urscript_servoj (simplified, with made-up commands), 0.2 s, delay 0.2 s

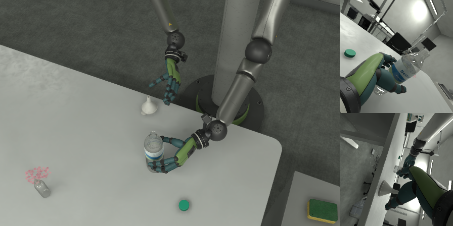R joints 51 6 -95 74 -24 -31 21, 576 168 805, 87 3 -50, -1 100 5, 96, tips 15 -10 124, 21 104 125, 4 104 125, -12 104 122, -28 103 103. L joints 34 18 14 38 108 -31 -22, 751 396 860, 70 -70 -15, -71 -70 0, 83, tips 15 1 125, 21 -100 126, 4 -95 125, -12 -96 122, -27 -92 108. Camera 1042 894 1930, -33 -46 -83, -81 59 -1
right: servoj([0.8940, 0.1007, -1.6606, 1.2866, -0.4151, -0.5474, 0.3591])
right: rq_move(0)
right: set_thumb([0.015, -0.010, 0.124])
right: set_index([0.021, 0.104, 0.125])
right: set_middle([0.004, 0.104, 0.125])
right: set_ring([-0.012, 0.104, 0.122])
right: set_little([-0.028, 0.103, 0.103])
left: servoj([0.5918, 0.3104, 0.2356, 0.6675, 1.8785, -0.5454, -0.3855])
left: rq_move(34)
left: set_thumb([0.015, 0.001, 0.125])
left: set_index([0.021, -0.100, 0.126])
left: set_middle([0.004, -0.095, 0.125])
left: set_ring([-0.012, -0.096, 0.122])
left: set_little([-0.027, -0.092, 0.108])

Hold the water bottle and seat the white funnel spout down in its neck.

right: servoj([0.8712, 0.0330, -1.6236, 1.0751, -0.5252, -0.4087, 0.4496])
right: rq_move(16)
right: set_thumb([0.015, -0.006, 0.124])
right: set_index([0.021, 0.098, 0.126])
right: set_middle([0.004, 0.100, 0.125])
right: set_ring([-0.012, 0.101, 0.122])
left: servoj([0.5944, 0.3079, 0.2441, 0.6603, 1.8860, -0.5526, -0.3950])
left: rq_move(41)
left: set_thumb([0.015, 0.000, 0.125])
left: set_index([0.021, -0.095, 0.125])
left: set_little([-0.028, -0.096, 0.106])
